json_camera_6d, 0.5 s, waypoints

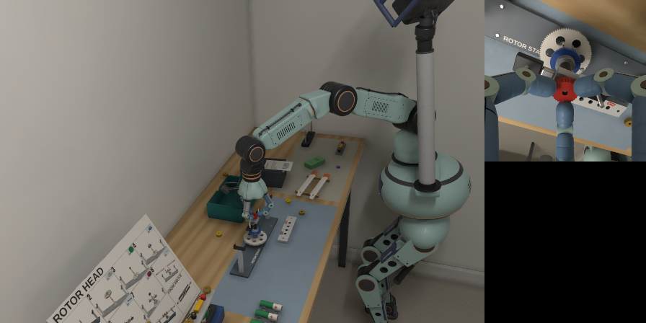R 40 184 1563, 6 88 48, 45 -45 77, 20, tips 0 -18 132, 15 9 132, -16 9 132. Base. Camera 1040, -6 -87 -48
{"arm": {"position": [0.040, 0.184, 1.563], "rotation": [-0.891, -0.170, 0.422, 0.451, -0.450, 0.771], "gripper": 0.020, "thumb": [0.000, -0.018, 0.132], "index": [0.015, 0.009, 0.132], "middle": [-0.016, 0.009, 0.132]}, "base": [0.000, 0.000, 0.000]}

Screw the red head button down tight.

{"arm": {"position": [0.039, 0.186, 1.563], "rotation": [-0.920, -0.135, 0.368, 0.386, -0.464, 0.797], "gripper": 0.029, "thumb": [0.000, -0.023, 0.132], "index": [0.020, 0.011, 0.132], "middle": [-0.020, 0.011, 0.132]}, "base": [0.000, 0.000, 0.000]}
